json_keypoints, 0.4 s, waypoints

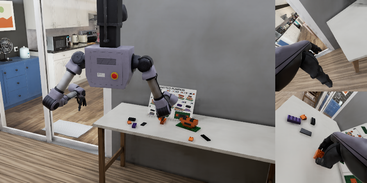R 435 -319 69, 0 0 -100, 61 79 0, 25, tips 14 26 124, 22 66 125, 5 66 125, -12 41 57, -28 39 52. L 330 350 147, 0 0 -100, -100 0 0, 96, tips 15 12 123, 26 -105 124, 5 -106 125, -16 -106 122, -40 -102 103. Base. Camera -1572 -456 929, 94 16 -30, 18 -98 2
{"right": {"points": [435.0, -318.7, 189.5, 420.9, -336.7, 69.5, 448.6, -300.8, 69.4], "thumb": [14.4, 25.8, 124.2], "index": [22.2, 66.2, 125.5], "middle": [5.0, 66.2, 125.4], "ring": [-11.6, 41.4, 56.9], "little": [-27.6, 39.5, 51.6]}, "left": {"points": [330.0, 349.8, 267.4, 272.1, 349.6, 147.3, 388.1, 349.7, 147.4], "thumb": [15.0, 12.0, 123.1], "index": [25.9, -105.4, 124.4], "middle": [5.0, -106.2, 125.3], "ring": [-16.1, -106.4, 121.7], "little": [-39.7, -102.0, 103.2]}, "base": [0.0, 0.0, 0.000]}

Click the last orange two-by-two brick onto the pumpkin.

{"right": {"points": [454.7, -386.1, 211.3, 440.7, -391.4, 91.3, 469.1, -380.5, 91.3], "thumb": [18.4, 57.8, 111.2], "index": [21.2, 48.2, 119.5], "middle": [5.0, 49.7, 118.4], "ring": [-11.6, 42.4, 56.0], "little": [-27.4, 39.6, 51.4]}, "left": {"points": [330.1, 349.6, 267.3, 272.1, 349.6, 147.3, 388.1, 349.8, 147.3], "thumb": [15.0, 11.9, 123.1]}, "base": [0.0, -0.2, 0.000]}
